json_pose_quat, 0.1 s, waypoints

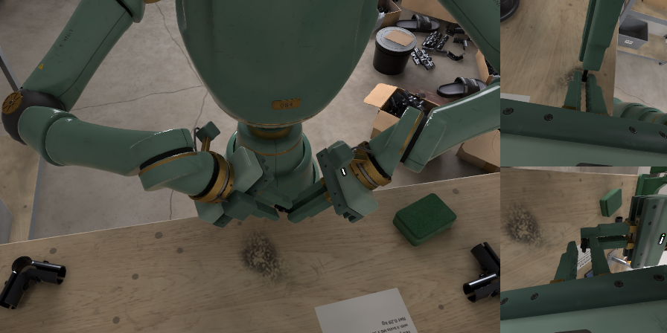R 453 -84 156, -1 70 -71, -18 70 69, 19. L 453 -54 136, 1 -75 -66, -100 -1 -1, 8. Camera 832 -185 759, -61 10 -79, 16 99 -1
{"right": {"position": [0.453, -0.084, 0.156], "rotation": [0.032, -0.086, 0.921, 0.379], "gripper": 0.019}, "left": {"position": [0.453, -0.054, 0.136], "rotation": [0.287, 0.645, -0.643, 0.297], "gripper": 0.008}}

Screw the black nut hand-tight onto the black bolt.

{"right": {"rotation": [0.126, -0.315, 0.871, 0.355], "gripper": 0.000}, "left": {"position": [0.454, -0.054, 0.136], "gripper": 0.000}}
